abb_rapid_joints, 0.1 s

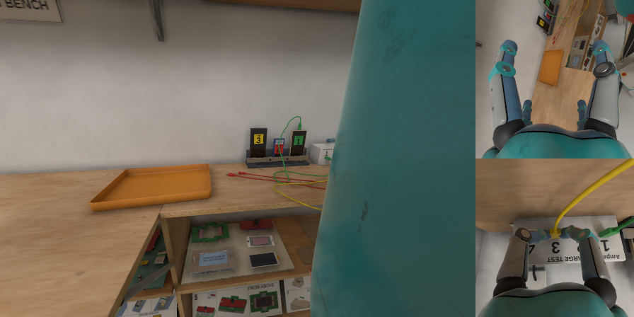R joints -39 56 48 59 84 -45 -66, 81 -909 52, 46 -48 -75, 87 5 50, 100, tips 0 -15 121, 17 0 122, 0 98 106, -98 0 106. L joints 73 45 -20 122 -77 76 -89, 342 42 443, 7 -83 -55, -100 -2 -9, 126, tips 0 73 123, 73 0 123, 0 -73 123, -73 0 123. Torso joints 466. Base. Head -57 20. Camera 125 -77 281, 51 -79 -34, -84 -54 0
T_ROB_R: MoveAbsJ [-39.5,56.3,48.0,59.4,83.9,-44.6,-65.8], vmax, fine, tool0;
T_ROB_R: g_MoveTo 100.2;
T_ROB_R: Set_thumb [0.0,-15.4,121.3];
T_ROB_R: Set_index [17.3,0.0,122.4];
T_ROB_R: Set_middle [0.0,98.2,106.2];
T_ROB_R: Set_ring [-98.5,0.0,106.1];
T_ROB_L: MoveAbsJ [72.8,44.9,-20.1,121.6,-77.0,76.4,-89.0], vmax, fine, tool0;
T_ROB_L: g_MoveTo 126.1;
T_ROB_L: Set_thumb [0.0,72.7,123.1];
T_ROB_L: Set_index [72.8,0.0,123.1];
T_ROB_L: Set_middle [0.0,-72.8,123.1];
T_ROB_L: Set_ring [-72.8,0.0,123.1];
Set_torso [466.3];
Set_base [0.0,0.0,0.0];
Set_head [-57.3,20.0];

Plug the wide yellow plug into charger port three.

T_ROB_R: MoveAbsJ [-37.6,57.2,47.5,57.1,84.1,-44.4,-67.1], vmax, fine, tool0;
T_ROB_R: g_MoveTo 85.5;
T_ROB_R: Set_thumb [0.0,-1.7,114.2];
T_ROB_R: Set_index [-3.8,0.0,111.0];
T_ROB_R: Set_middle [0.0,98.0,106.3];
T_ROB_R: Set_ring [-98.1,0.0,106.0];
T_ROB_L: MoveAbsJ [72.9,44.8,-20.2,121.4,-77.1,76.4,-89.0], vmax, fine, tool0;
